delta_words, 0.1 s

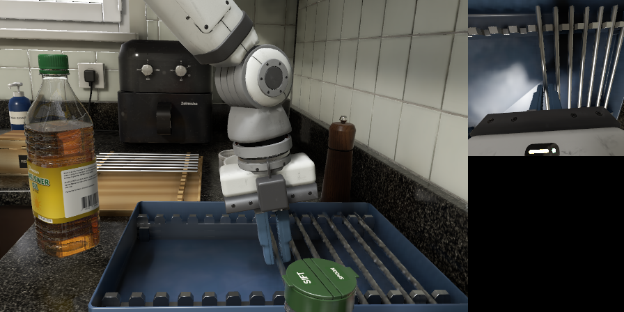R 63 250 456, 18 98 1, 98 -18 6, 10. Base. Camera 1199, 1 26 97, 100 -3 0

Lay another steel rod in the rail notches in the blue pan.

R right 0 open 12
